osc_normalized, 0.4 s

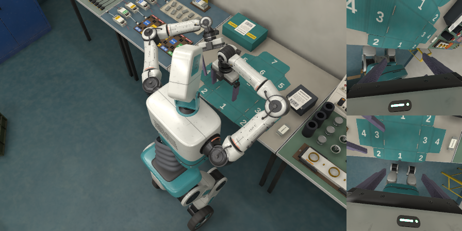R 305 9 242, 0 0 -100, 0 -100 0, 128. L 401 153 171, -28 -65 -70, 62 -69 39, 128. Base. Camera -377 -614 1556, 27 44 -86, 77 -63 -9

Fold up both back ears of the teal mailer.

[0.000, 0.000, 0.000, 0.000, 0.000, 0.000, -1.00, 0.239, 0.304, -0.140, 0.454, -0.456, -0.394, -1.00, 0.000, 0.000, 0.000]
